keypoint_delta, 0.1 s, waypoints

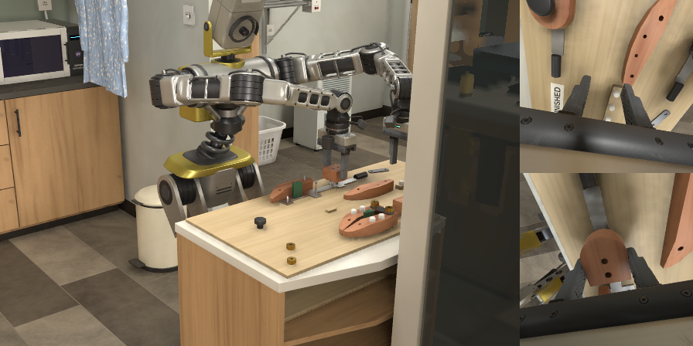R 222 657 1891, 0 100 0, 63 0 -78, 55. L 394 602 1817, 0 100 0, -63 0 77, 44. Base. Camera 712, 0 33 94, 100 -1 0

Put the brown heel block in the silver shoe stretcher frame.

R500516500507499493493499507 L500500500500500500500500500 B500500500
